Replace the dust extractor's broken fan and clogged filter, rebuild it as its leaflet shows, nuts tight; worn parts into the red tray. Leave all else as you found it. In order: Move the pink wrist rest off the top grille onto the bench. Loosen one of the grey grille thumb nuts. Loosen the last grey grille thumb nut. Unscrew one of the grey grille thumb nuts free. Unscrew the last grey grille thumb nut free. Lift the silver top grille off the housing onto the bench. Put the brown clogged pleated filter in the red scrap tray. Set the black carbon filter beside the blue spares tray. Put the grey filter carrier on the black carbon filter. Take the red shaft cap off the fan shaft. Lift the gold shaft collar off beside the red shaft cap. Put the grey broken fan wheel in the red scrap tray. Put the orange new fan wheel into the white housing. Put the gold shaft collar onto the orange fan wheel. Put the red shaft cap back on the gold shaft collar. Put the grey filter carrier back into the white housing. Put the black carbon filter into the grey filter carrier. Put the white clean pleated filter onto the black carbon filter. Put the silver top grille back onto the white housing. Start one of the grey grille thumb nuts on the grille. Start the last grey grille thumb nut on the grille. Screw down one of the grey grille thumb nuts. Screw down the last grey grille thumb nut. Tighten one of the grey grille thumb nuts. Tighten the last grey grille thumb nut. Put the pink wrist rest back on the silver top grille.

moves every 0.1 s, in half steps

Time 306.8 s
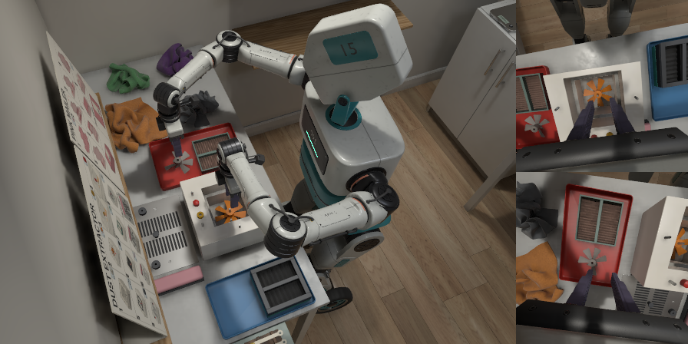C557 R435811479499600500535500406044e478750540 L485809429499600500535500406038e519733362

R537480404 L551492420500498498500e555492425
R538492400 L554500417
R540498400 L556500417500500500497
R540502400 L556502415
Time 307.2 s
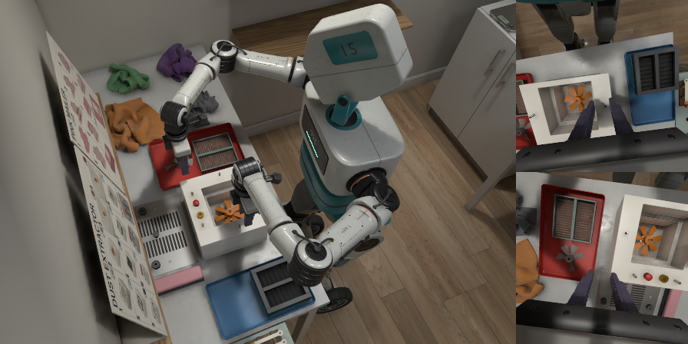C557 R444808457499600500535501406041e474748525 L496808411499600500535501407035e533733344

R540502400498500500497 L556502415498498498500
R540500400 L554500417e585512443
R540500402 L554500417498500498497e590518448
R537500406500500500500 L554504417e596528451
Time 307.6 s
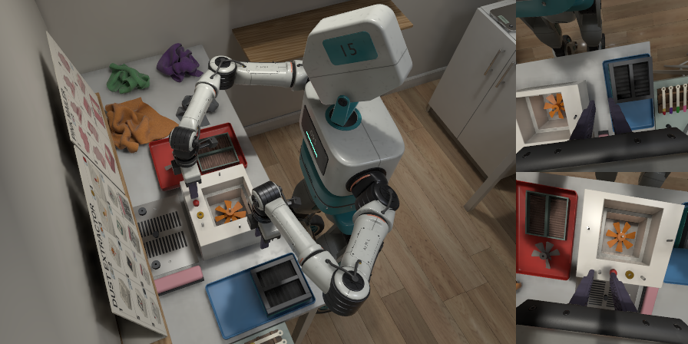C557 R452808435500600500534500406038e474748506 L509808392499600500536500407032e553737330

R534502414 L554512419e598532459
R525506437 L549530424
R513510461 L543550433498498498500
R504508482 L531568452
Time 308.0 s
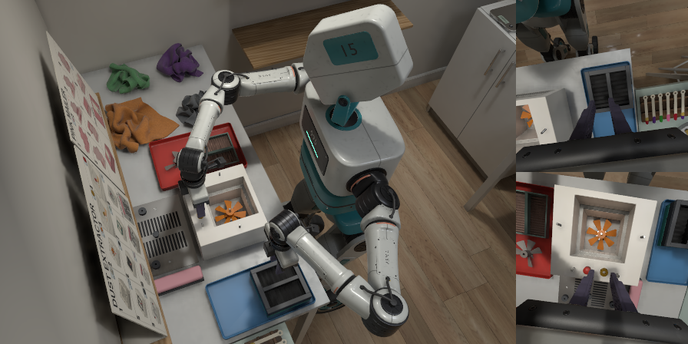C557 R458809420500600501534501406038e477748492 L519815375500600500537500407032e574746323

L518576470
R500500500 L510562485
L505542495
L500520498
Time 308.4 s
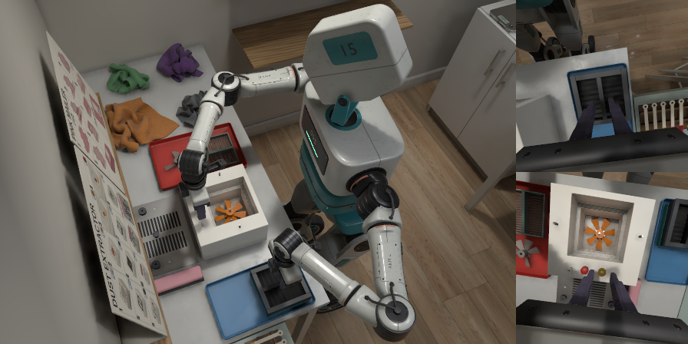C557 R458810419500600500534500406038e477748492 L522828370500600500537500407032e578752322

hold
L500500500
hold
R500504500
R498518500
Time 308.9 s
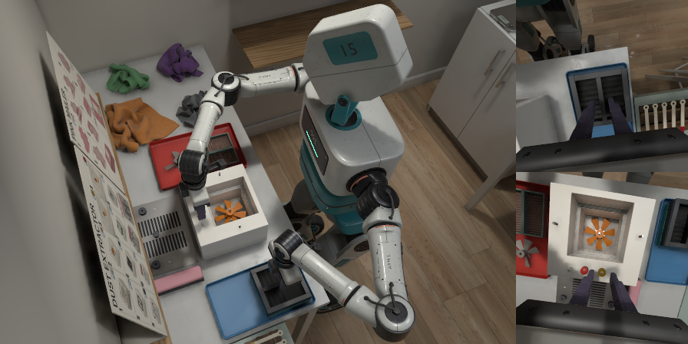C557 R458810419500600500534500406038e477748492 L522829370500600500537500407032e578752322

R498532500
R500532500
R500526500
R500514500
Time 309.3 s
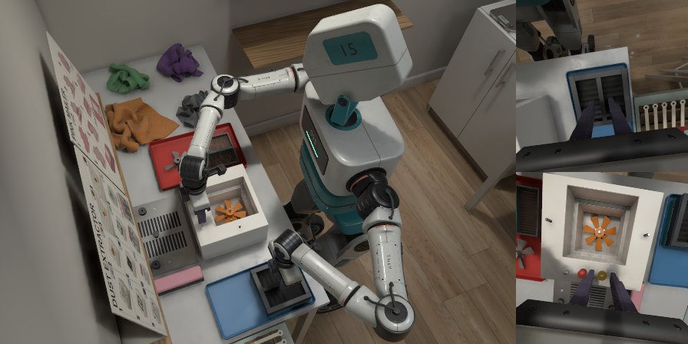C557 R458817419500600500534500406038e477751492 L522829370500600500537500407032e578752322

hold
hold
R500500500500500500462
hold
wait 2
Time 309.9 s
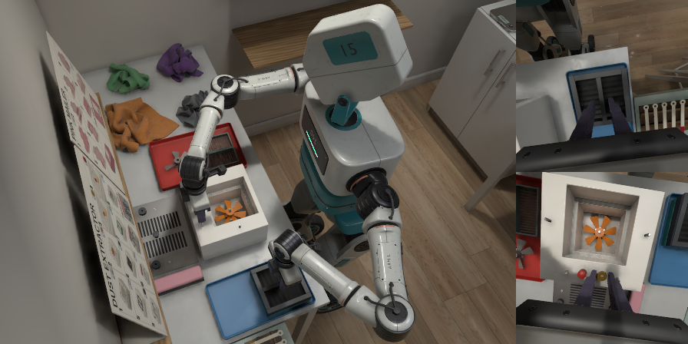C557 R458817419500600500534500406021e477752492 L522829370500600500537500407032e578752322

hold
hold
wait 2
R500490500
R504480503
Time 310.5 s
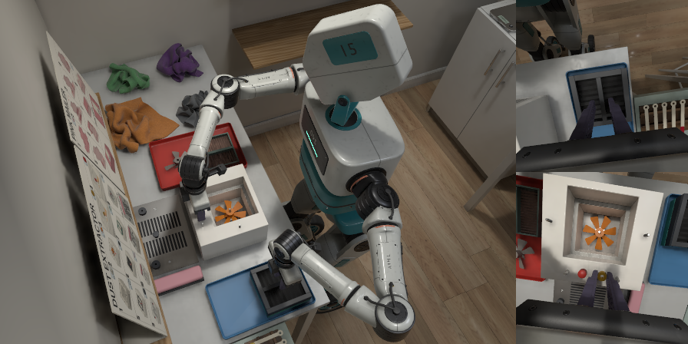C557 R458815419500600500535500406021e477751492 L522829370500600500537500407032e578752322

R526476518
R552480533
R572488546e488484557
R581498554
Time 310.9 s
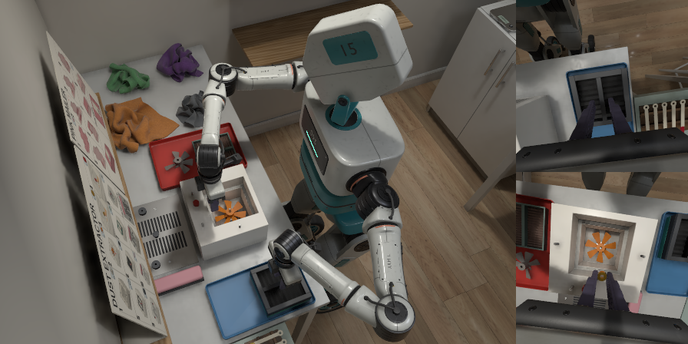C557 R471812427499600499535500406021e475748501 L522829370500600500537500407032e578752322

R572518548
R556538536
R532556518
R511564508
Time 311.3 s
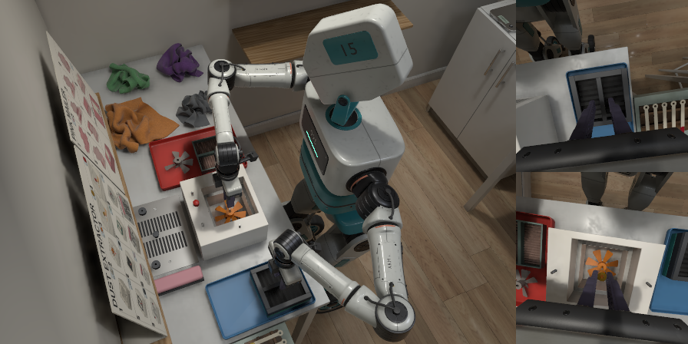C557 R481822434499600500535500406021e474751508 L522829370500600500537500407032e578752322

R502558502
R500546500
R500526498
R500508500
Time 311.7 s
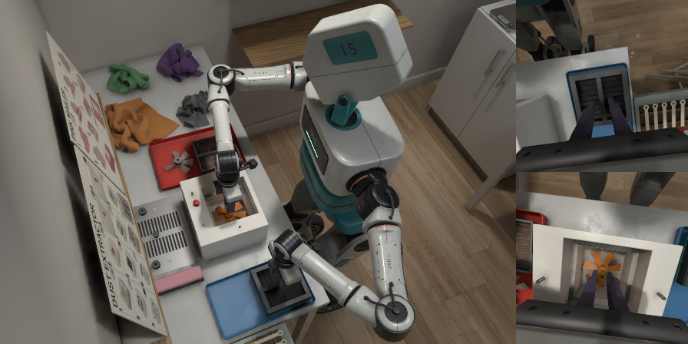C557 R481830434500600500534500406021e473757508 L522829370500600500537500407032e578752322

hold
hold
R500500500
R500504500
R500508500
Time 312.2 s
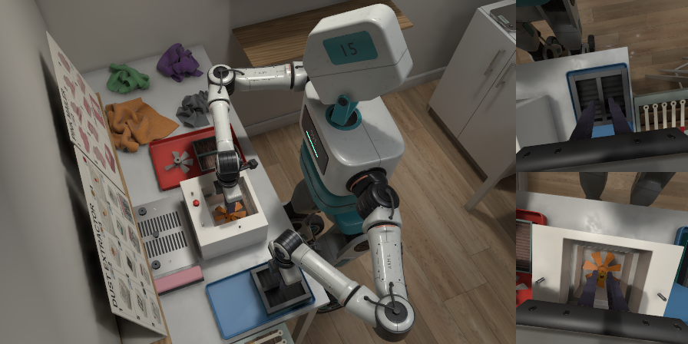C557 R481830434500600500534500406021e473757508 L522829370500600500537500407032e578752322

R500512500
R500512498
R500510498
R500510500
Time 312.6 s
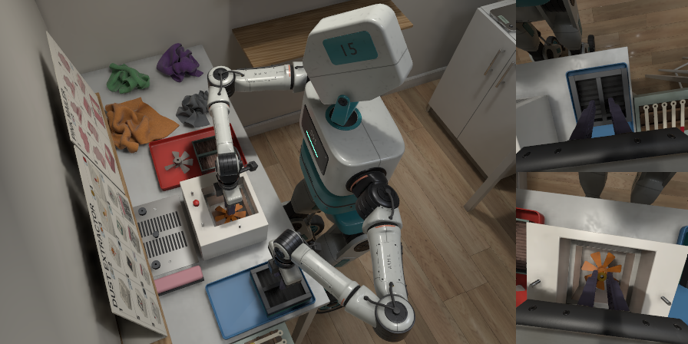C557 R481833434500600500534500406021e474758508 L522829370500600500537500407032e578752322

R500512500
R500512500
R500510500
R500510500
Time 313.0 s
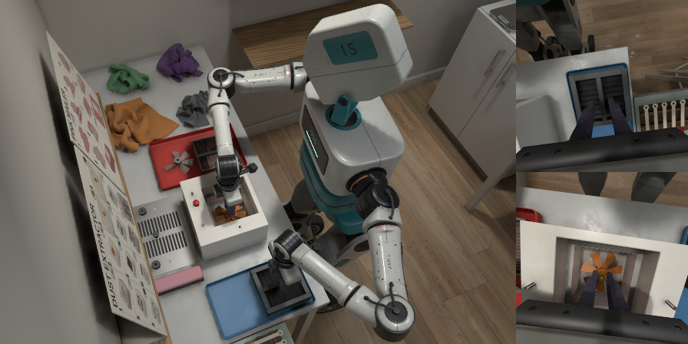C557 R481835434500600500534500406021e474759508 L522829370500600500537500407032e578752322

R500510500
R500506500
R500504500
hold
hold
R500500500
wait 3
R500500500500500500516
hold
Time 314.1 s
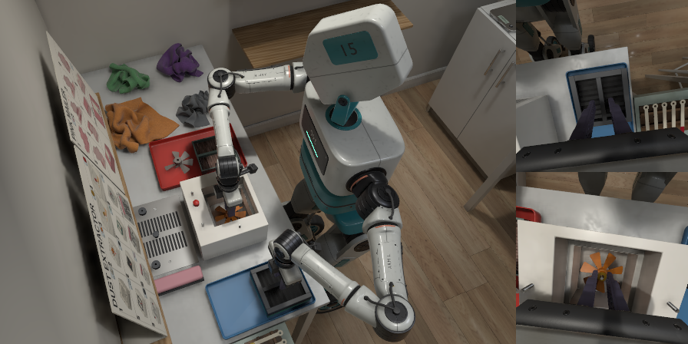C557 R481836434500600500535500406021e474760508 L522829370500600500537500407032e578752322

hold
hold
hold
hold
R500494500
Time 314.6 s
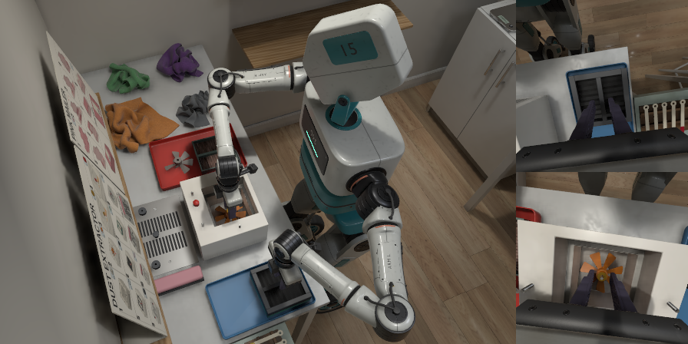C557 R481836434500600500535500406037e474760508 L522829370500600500537500407032e578752322

R500476500
R500454500
R500432500
R498416500
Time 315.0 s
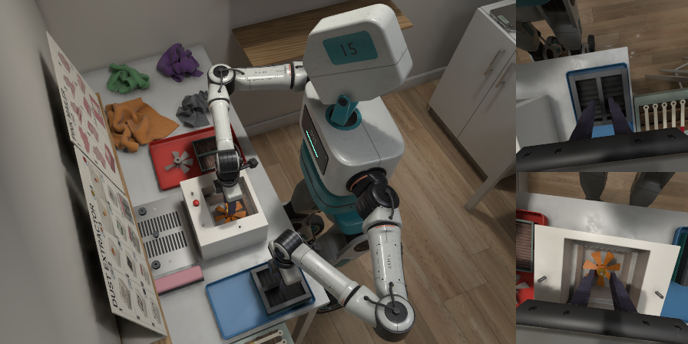C557 R481826434500600500535500406037e473755508 L522829370500600500537500407032e578752322

R494406499
R476414497
R443446492
R415474488500498498500
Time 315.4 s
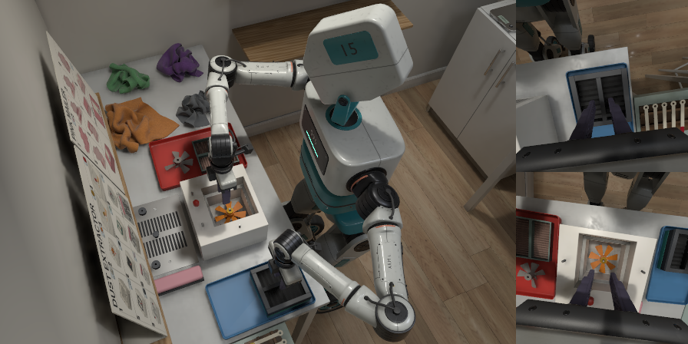C557 R474809433500600500534500406037e474747508 L522829370500600500537500407032e578752322

R407492487
R415500486
R437502489
R460502495
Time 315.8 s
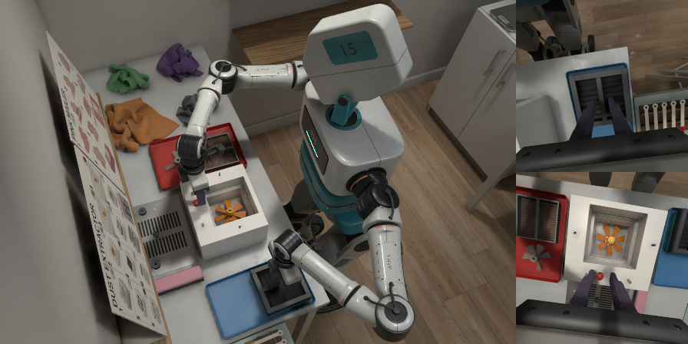C557 R457808430501600500535499406037e475747503 L522829370500600499537499407032e578752322

R480502497
R494502499
hold
hold
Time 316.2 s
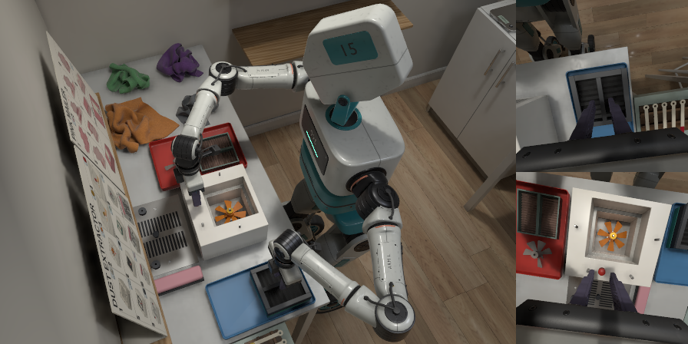C557 R454808430501600500535500406037e475747502 L522829370500600500537500407032e578752322

R500518500
R500536500
R500540500500500502500
R500534500
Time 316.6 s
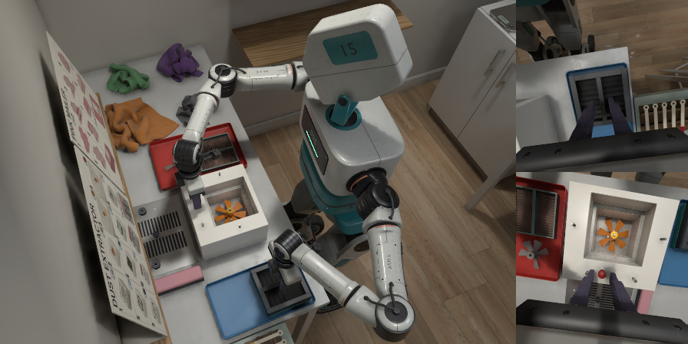C557 R454814430500600500535500406037e475750502 L522829370500600500537500407032e578752322

R500520500
hold
hold
R500500500500500500463
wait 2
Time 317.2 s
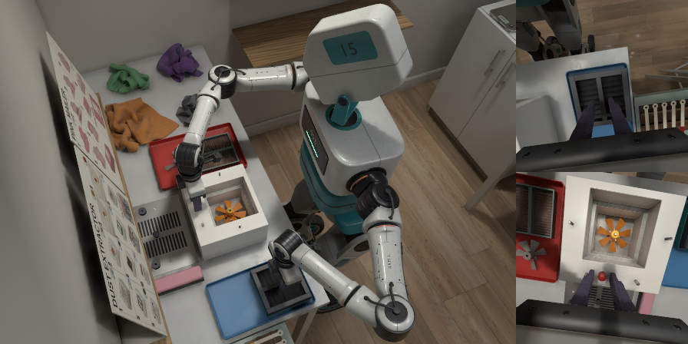C557 R454817430499600500535500406037e474752503 L522829370500600500537500407032e578752322

hold
hold
hold
hold
hold
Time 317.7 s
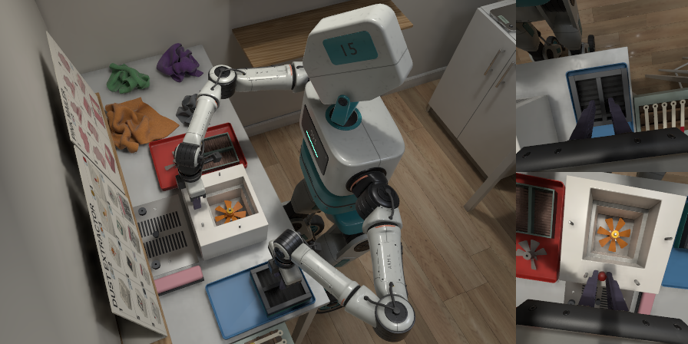C557 R454817430499600500535500406019e474752503 L522829370500600500537500407032e578752322

R500488500
R506478501
R532476504
R559480508
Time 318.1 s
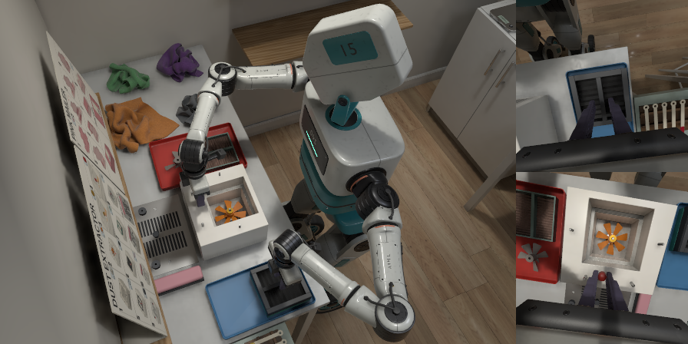C557 R459812431499600500535500406019e474750504 L522829370500600500537500407032e578752322

R583488511
R597500513500502498500
R585520514
R565538511e499508508
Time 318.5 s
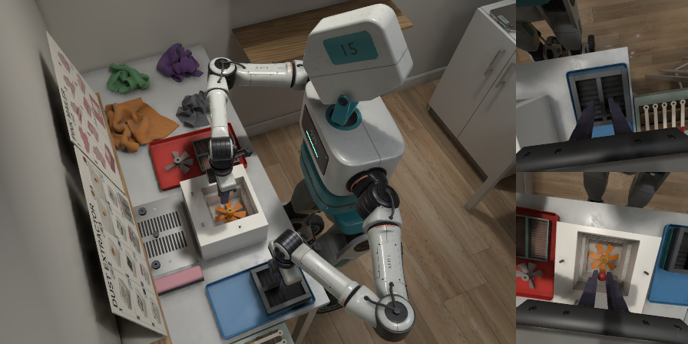C557 R478814433499600499535500406019e474749508 L522829370500600500537500407032e578752322

R536556505e498522498
R512564500e498530500
R504560501e499532496
R500546500e498528498
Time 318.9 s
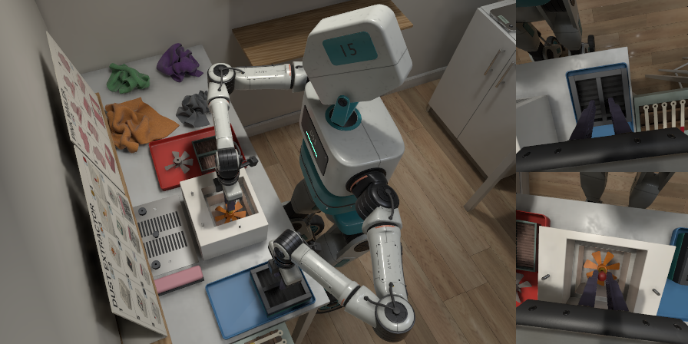C557 R481827434500600500534500406019e473755508 L522829370500600500537500407032e578752322

R500524500500500500500e498512498
hold
hold
hold
R498502500
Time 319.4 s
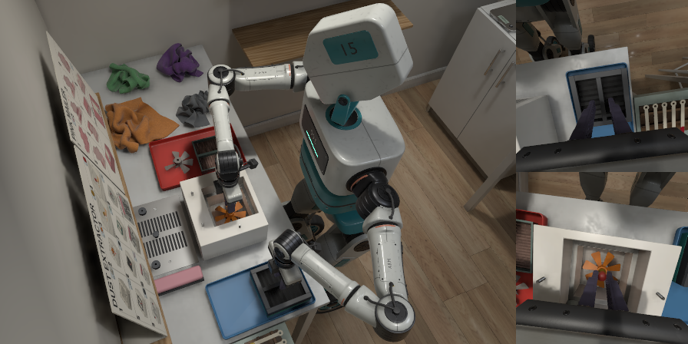C557 R481829434500600500535500406019e473757508 L522829370500600500537500407032e578752322

R498508500
R500512500
R500510500
R500510500
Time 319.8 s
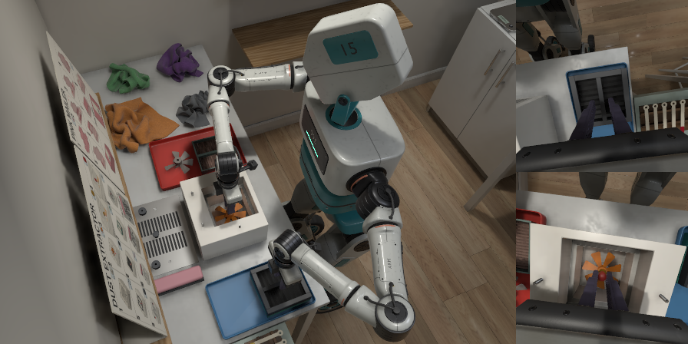C557 R481831434500600500534500406019e473758508 L522829370500600500537500407032e578752322

R500510500
hold
hold
hold
R500504500
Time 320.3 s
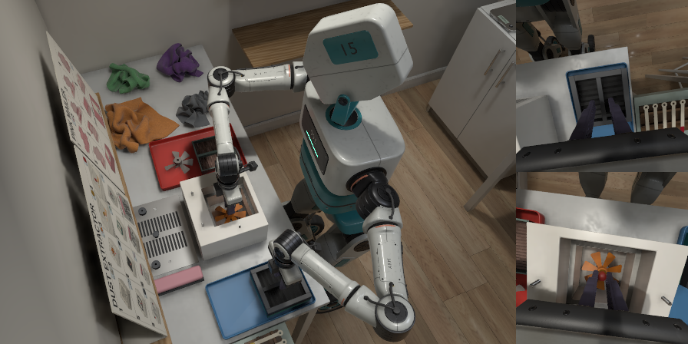C557 R481833434500600500535500406019e474758508 L522829370500600500537500407032e578752322

R498508500
R500510500
R500512500
R500514500
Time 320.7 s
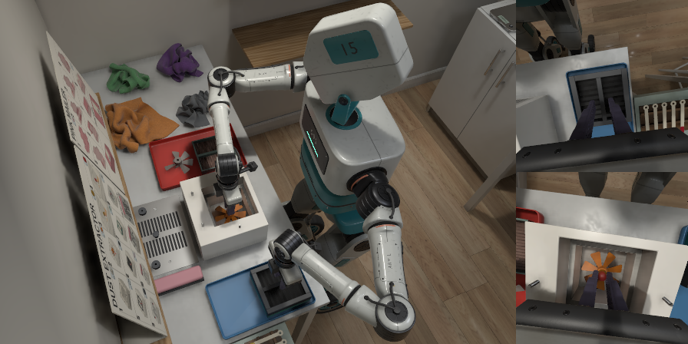C557 R481833434500600500534500406019e474759508 L522829370500600500537500407032e578752322

R500510500
R500504500
R500496500
hold
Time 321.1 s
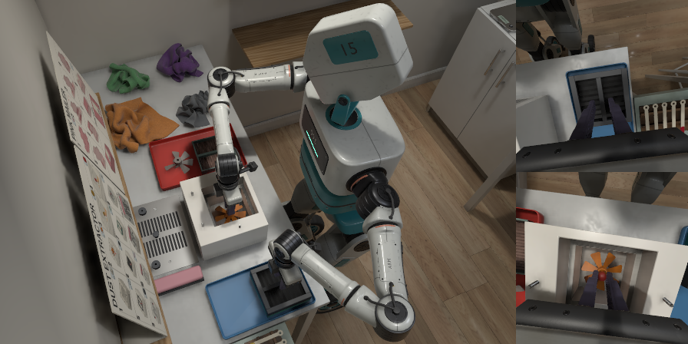C557 R481833434500600500535500406019e473759508 L522829370500600500537500407032e578752322

hold
hold
hold
L502516500
L502532502
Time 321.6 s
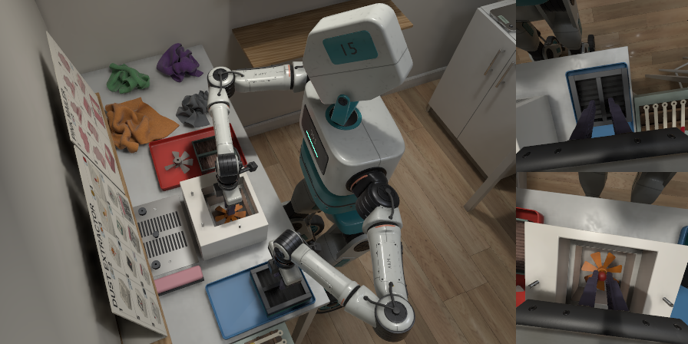C557 R481833434500600500534500406019e474759508 L522830370500600500537500407032e578752322

L500534500
L500526500
L502516500
hold
